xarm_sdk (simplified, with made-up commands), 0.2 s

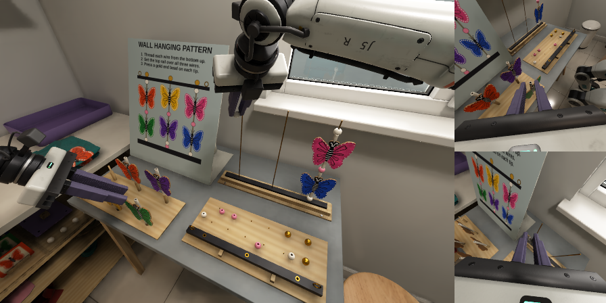R 590 117 1044, 55 27 -79, 43 -90 -1, 15. L 382 365 877, 40 -58 -71, -82 -58 0, 23. Base. Camera 154 23 1248, 77 21 -60, 26 -96 0
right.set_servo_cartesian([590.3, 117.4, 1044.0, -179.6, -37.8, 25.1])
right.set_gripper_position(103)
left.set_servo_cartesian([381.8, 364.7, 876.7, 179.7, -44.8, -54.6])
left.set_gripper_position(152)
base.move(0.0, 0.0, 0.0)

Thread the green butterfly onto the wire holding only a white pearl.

right.set_servo_cartesian([620.9, 114.7, 1067.9, -179.7, -38.3, 22.2])
right.set_gripper_position(0)
left.set_servo_cartesian([381.8, 365.0, 876.5, 179.7, -44.8, -54.6])
